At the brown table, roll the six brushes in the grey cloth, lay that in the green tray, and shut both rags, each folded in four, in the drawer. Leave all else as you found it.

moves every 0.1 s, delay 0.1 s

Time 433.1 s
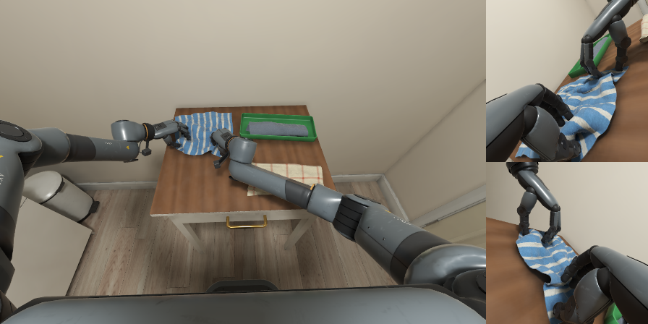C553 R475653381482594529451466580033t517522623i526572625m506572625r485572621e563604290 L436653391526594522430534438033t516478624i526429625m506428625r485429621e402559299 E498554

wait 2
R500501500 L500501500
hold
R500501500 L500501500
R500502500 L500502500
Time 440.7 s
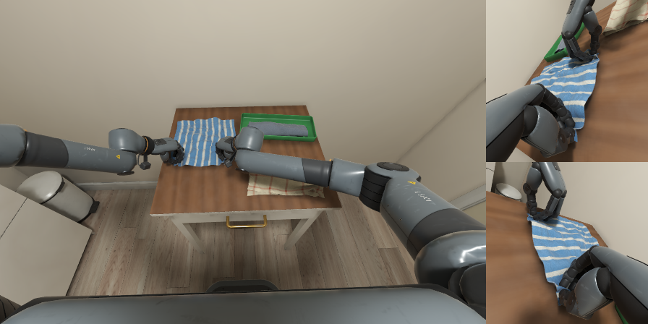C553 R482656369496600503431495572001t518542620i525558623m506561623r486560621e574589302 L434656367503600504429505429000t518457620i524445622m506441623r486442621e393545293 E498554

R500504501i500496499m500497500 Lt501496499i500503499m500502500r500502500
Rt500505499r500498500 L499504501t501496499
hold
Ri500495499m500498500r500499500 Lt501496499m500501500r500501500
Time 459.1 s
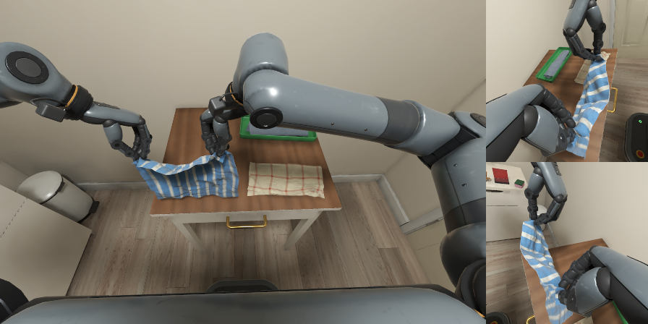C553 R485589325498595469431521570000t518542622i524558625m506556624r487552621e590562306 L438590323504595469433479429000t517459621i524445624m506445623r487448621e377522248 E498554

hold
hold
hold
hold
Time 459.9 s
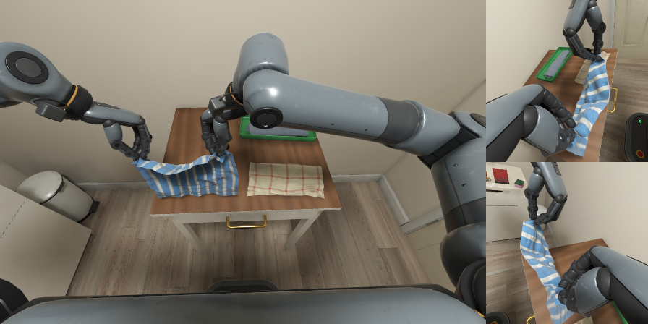C553 R485589325498595469431521570000t518542622i524558625m506556624r487552621e590562306 L438590323504595469433479429000t517459621i524445624m506445623r487448621e377522248 E498554

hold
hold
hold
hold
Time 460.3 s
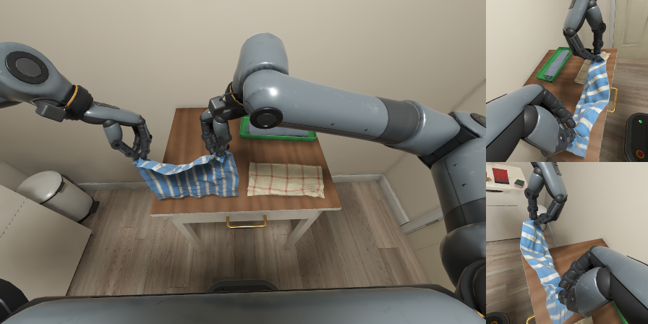C553 R485589325498595469431521570000t518542622i524558625m506556624r487552621e590562306 L438590323504595469433479429000t517459621i524445624m506445623r487448621e377522248 E498554

R501504499 L500503499
R501508498 L500508499
R500513499 L499513501500500499500
R500517502500499499500 L499516503
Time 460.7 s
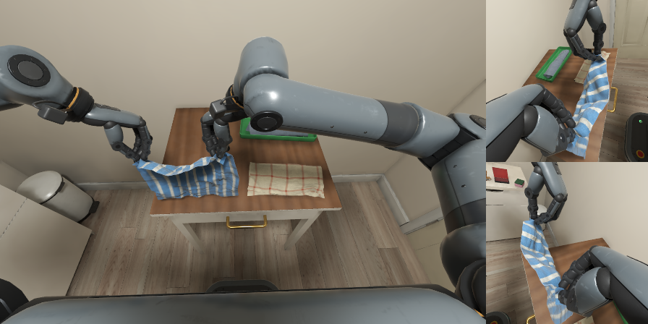C553 R485591324498595469431521569000t518542622i524558625m506556624r487552621e591563306 L438591323504595469433479429000t517459621i524445624m506445623r487448621e377523248 E498554

R500519506 L500518507e500503510
R500519510 L500519511
R500518512 L500519512
R500518513 L500517513
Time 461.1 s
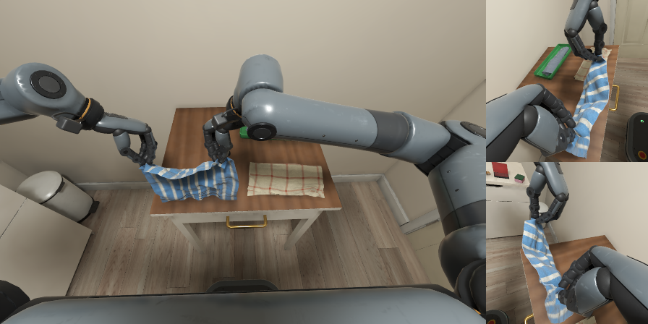C553 R485599327499595469431522569000t518542622i524558625m506556624r487552621e591566305 L438599326505595468433479429000t517459621i524445624m506445623r487448621e377523252 E498554

R500517513 L500516513
R500517514 L500516514
R500515515 L500515515
R500514516 L500514517
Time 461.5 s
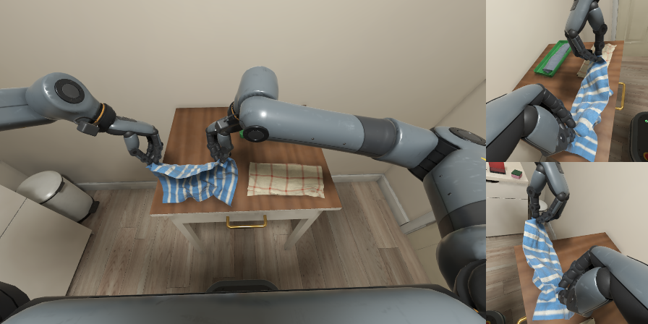C553 R485607333499595469431522569000t518542622i524558625m506556624r487552621e589569305 L438607332504595468433479429000t517459621i524445624m506445623r487448621e379524260 E498554

R499514517 L500513517
R499513517 L499513517
R500513518 L499513517
R499513518 L500512518
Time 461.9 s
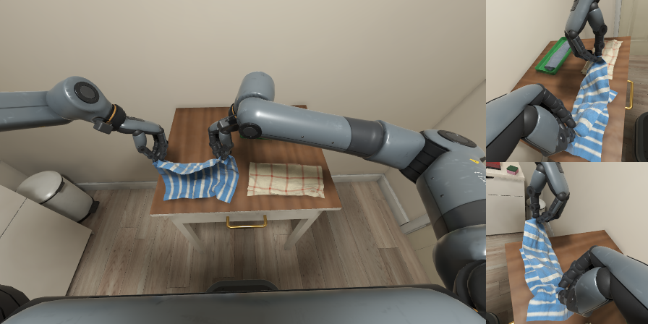C553 R485613340499595469431522569000t518542622i524558625m506556624r487552621e587571305 L437613339504595468433479429000t517459621i524445624m506445623r487448621e381525269 E498554

R499512518 L500512518
R500511518 L500512518
R500511518 L500511518
R500511519 L499510519
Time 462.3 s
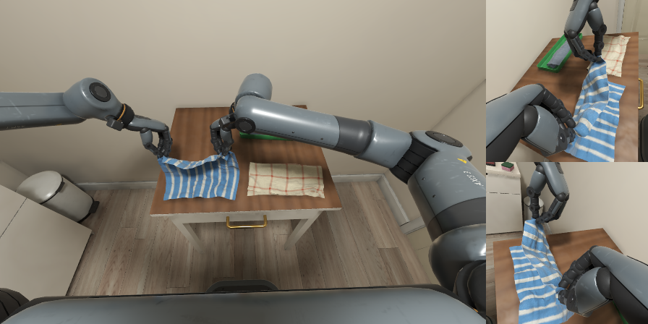C553 R485618347499595469431522569000t518542622i524558625m506556624r487552621e584573306 L437618346504595468433479429000t517459621i524445624m506445623r487448621e384528276 E498554

R499510519 L499510519
R499510520 L500510519
R500510520 L500510519
R500510519 L500509519
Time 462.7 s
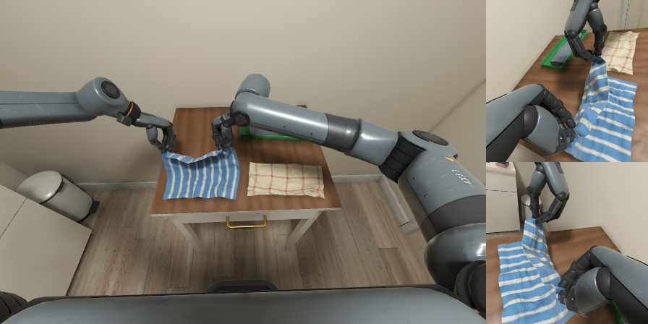C553 R484623357499595469431522569000t518542622i524558625m506556624r487552621e579574308 L437623356504595468433479429000t517459621i524445624m506445623r487448621e387532284 E498554

R499510519 L499510519
R500509519 L499510519
R500508516 L500508516
R500506513 L500506513
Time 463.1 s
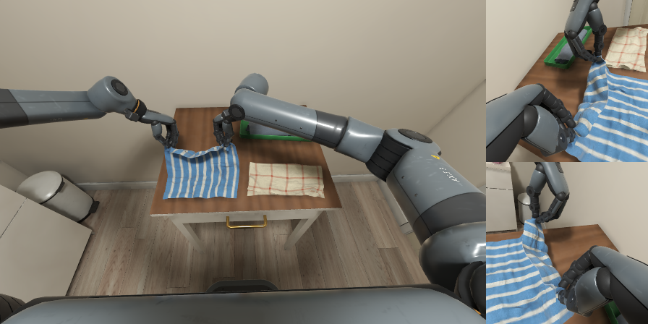C553 R484627365499595469431522569000t518542622i524558625m506556624r487552621e574574310 L437627364504595468433479429000t517459621i524445624m506445623r487448621e391538290 E498554

R500504509 L500504509
R500502505 L500502505
R499501502
Re500497501 L500500500
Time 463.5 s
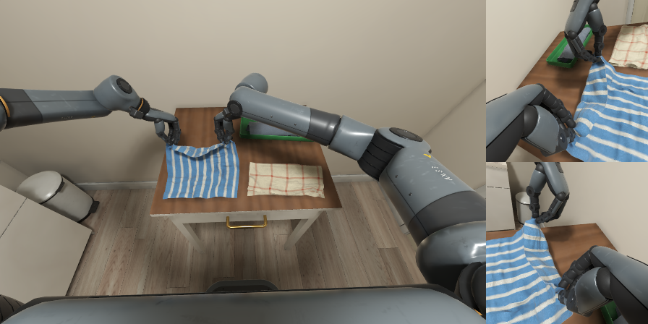C553 R484629370499595469431522569000t518542622i524558625m506556624r487552621e571574310 L437629368504595469433480429000t517459621i524445624m506445623r487448621e394540293 E498554

hold
hold
hold
hold
R500500499499500500500
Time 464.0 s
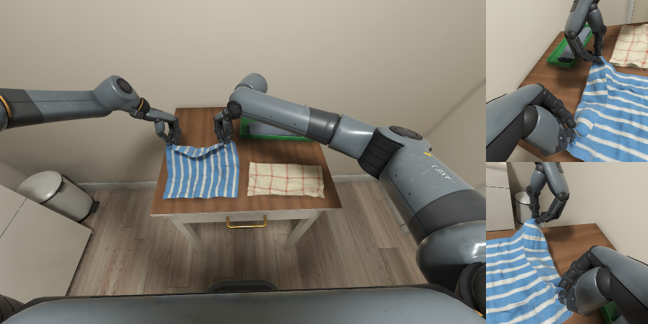C553 R484630370499595469431521569000t518542622i524558625m506556624r487552621e571574311 L437629369504595469433480429000t517459621i524445624m506445623r487448621e394540293 E498554

R501502498 L499502498
R501504496 L499504496
R501507493499501501500 L499507493499501500500
R501509490 L499509490
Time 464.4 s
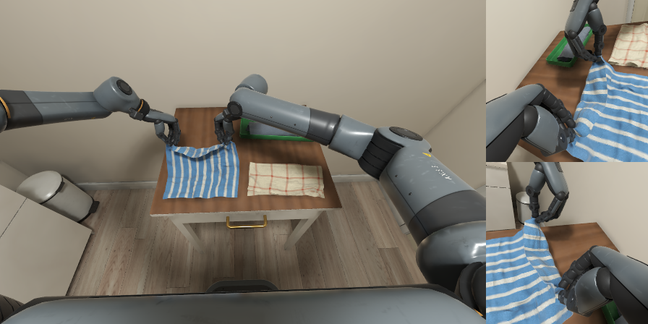C553 R484631369499595468431522569000t518542622i524558625m506556624r487552621e571574310 L437630368504595469433480429000t517459621i524445624m506445623r487448621e394541293 E498554

R502510489498500500500 L499510488499500500500
R502510488498500500500 L499510488498500500500
R501509487 L499510487
R501509487498500500500 L500510486498500500500
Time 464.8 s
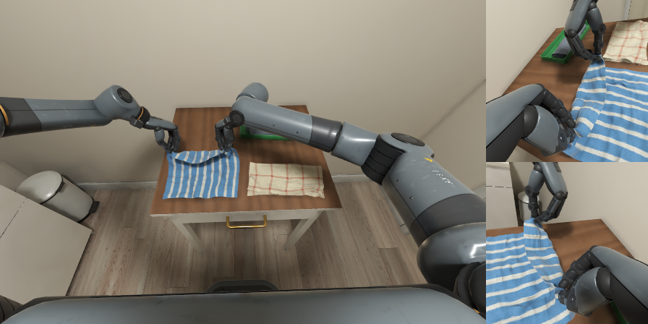C553 R485635364498594466431523569000t518542622i524558625m506556624r487552621e574577309 L436635363504594467432478430000t517459621i524445624m506445623r487448621e392542291 E498554

R501509487 L500509486
R500509486498500500500 L500509487498500500500e497498496
R500509486498500500500 L500508487e499498499
R500508486498500500500 L501508487498500500500
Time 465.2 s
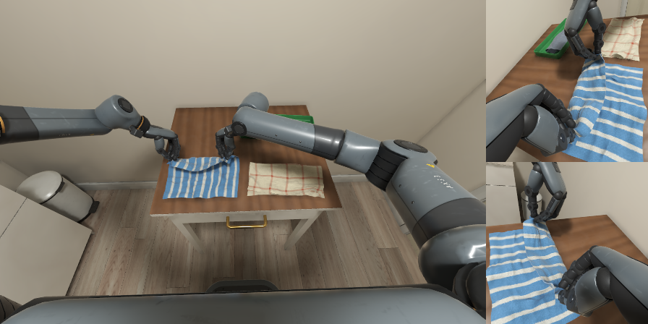C553 R485639358498593464431525568000t518542622i524558625m506556624r487552621e576579307 L436639357504593464432476430000t517459621i524445624m506445623r487448621e391542290 E498554

R501508486 L501508486
R501508486499500500500 L501508485499500500500
R500507486499500500500 L500507485499500500500
R500507485 L500507485
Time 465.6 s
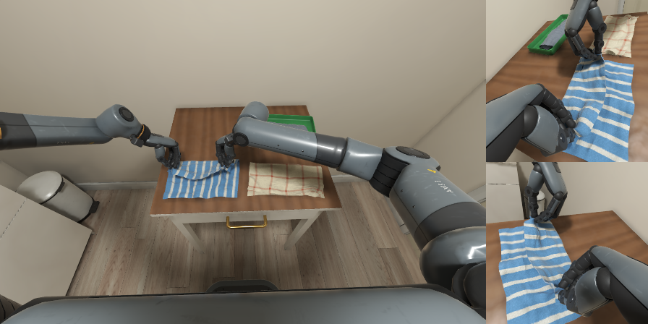C553 R485642352498592462431526568000t518542622i524558625m506556624r487552621e578582304 L436643351504593463432475431000t517459621i524445624m506445623r487448621e389542288 E498554

R500507485499500500500 L500507485499500500500
R500506485 L501507485
R501506485 L501506485
R501506486 L500506485501500500500
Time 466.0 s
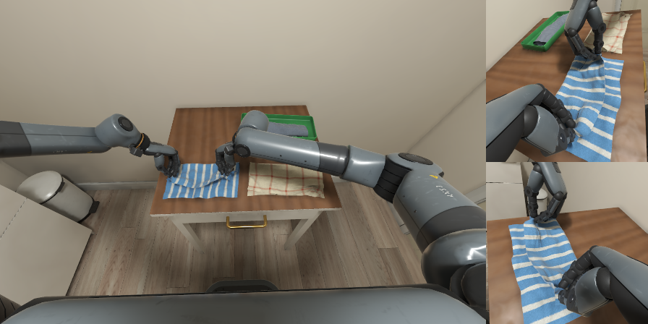C553 R485645345498592461431527567000t518542622i524558625m506556624r487552621e580584302 L436646344504592461432474431000t517459621i524445624m506445623r487448621e387542286 E498554

R500505487501500500500 L500505487
R500504490502500500500e506501497 L500504490502500500500
R500503493502500500500 L501503493
R501502496 L500502495
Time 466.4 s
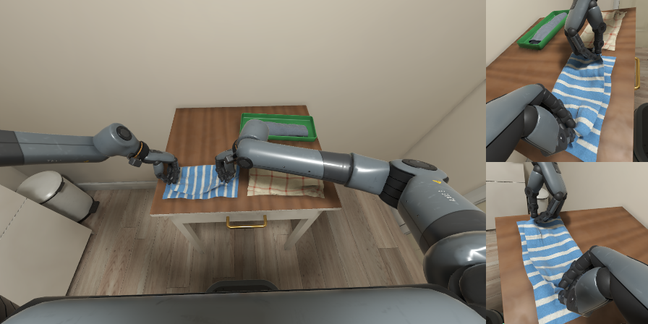C553 R485648340498593462431526568000t518542622i524558625m506556624r487552621e583585300 L437648339504593463432475431000t517459621i524445624m506445623r487448621e385541283 E498554

R500501498
hold
hold
hold
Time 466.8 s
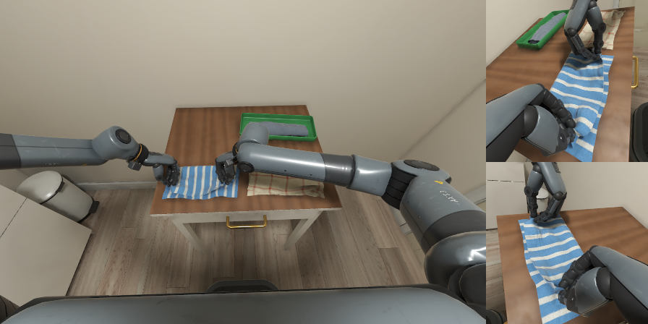C553 R485648339498593463431525568000t518542622i524558625m506556624r487552621e584585300 L436648338504593463432476431000t517459621i524445624m506445623r487448621e385541282 E498554

R501501499502500500500 L501501499502500500500
R501502499504500500500 L501502499505500500500
R501504498507500500500 L500503498507500500500
R501506497509500500500 L500504498509500500500
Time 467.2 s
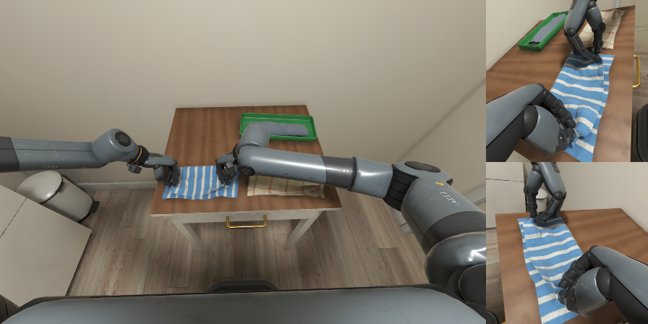C553 R485649339497594467431522569000t518542622i524558625m506556624r487552621e584586299 L437649337504595468432479429000t517459621i524445624m506445623r487448621e384542281 E498554

R501507497510500500500 L500505497510500500500
R500506497511500500500 L500505497510500500500
R501505498511500501500 L500505498511500500500
R501505498511500501500 L500505498511500500500
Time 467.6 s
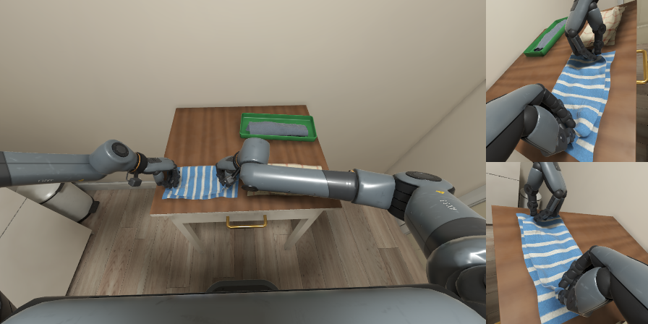C553 R486651338498598480431513571000t518542622i524558625m506556624r487552621e586589295 L437651337504598480432488427000t517459621i524445624m506445623r487448621e381543276 E498554

R501505498511500501500 L499504499511500499500
R500504498511500501500 L500504499510500499500
R500504499509500500500 L499504498509500500500
R500504499507500500500 L500503499507500500500
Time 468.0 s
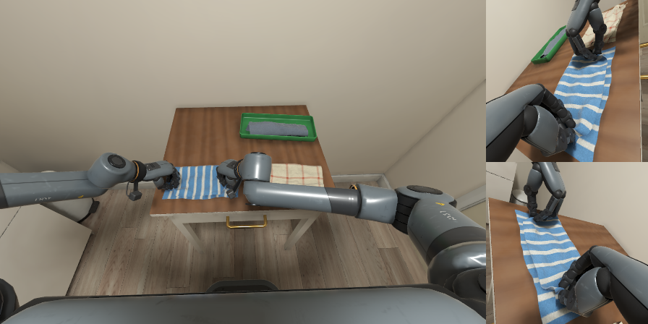C553 R486654338496600498431498572000t518542622i524558625m506556624r487552621e589594290 L437653337505600498432502427000t517458621i524444624m506445623r487448621e377549269 E498554

R500503500505500501500 L499502500505499500500
R500501500503500501500 L500501500503500500500
R500500500502500500500 L500500500502500500500
hold
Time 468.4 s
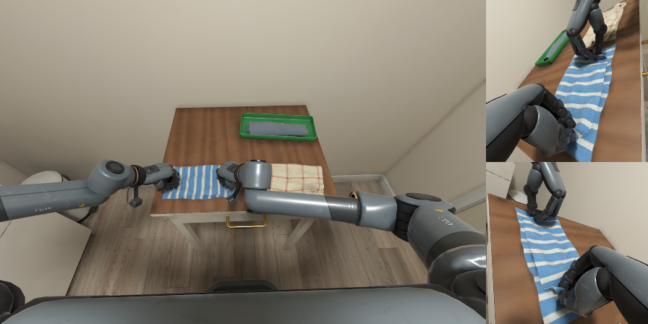C553 R486654338495600505431493572000t518542622i524558625m506556624r487552621e589596287 L437654337505600505432507427000t517458621i524444624m506445623r487448621e376553264 E498554

hold
hold
R500500498t502519491i499486494m500494497 L501501497t502483493i499512495m500505498
R500500496499501500500t503524488i499483493m500492496 L501501495t503478489i499515493m500507497
R501500496t502517493i499488495m500495498r500502500 L500500495t502485494i499511496m500504498r500498500
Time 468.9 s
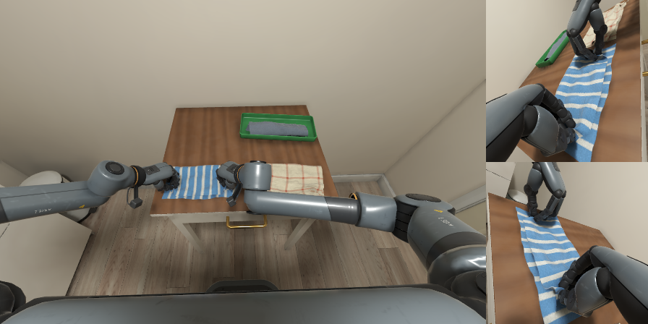C553 R485654338495600505431493572000t517542622i524558624m506556624r487552621e589597287 L437654337505600505433507427000t517458621i524445624m506445624r487448621e375553263 E498554

R502500497t501502499i500496498m500501499r499506500 L499500497t501499500i500502499m500499500r499494500
Rt500489502i500505500m500507501r499511500 L498500498t500510503i501494501m500493501r499490500
R502500498t500490502i500503500m500504500r499506500 L498500498i500495501m500495501r499494500
R502500498t500485502i501508501m500508501r499508500 L498499498t500514502i501490501m500492501r499492500
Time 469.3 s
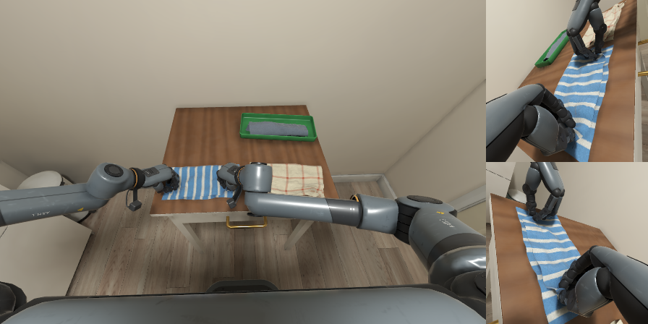C553 R486655336495600505431493573001t517541622i524558624m506558624r486558621e589597286 L436654335505600505433507426000t517460622i524444624m506443624r486442621e375553262 E498554

R502500498t500494501i500503500m500502500r500502500 L498499498t500504500i500497500m500498500r500498500
R502500498t500493500i501506500m500506500r499506500 L498500498t500506500i501494500m500494500r499494500
R502500498t500498500i500502500m500502500r500502500 L498501498t500501500i500499500m500498500r500498500
R502500498t500495500i501506500m500506500r499506500 L499500498t500506500i501495500m500494500r499494500
